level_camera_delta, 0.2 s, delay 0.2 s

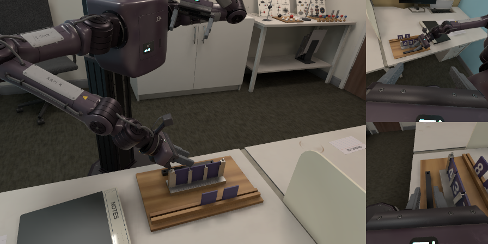R 42 522 608, 77 58 27, 33 0 -94, 30. L 34 221 913, -21 61 -76, -98 -13 17, 110. Base. Camera 575, 3 54 84, 100 -6 0

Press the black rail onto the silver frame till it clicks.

R504526501500500501500 L500500500 B500500500
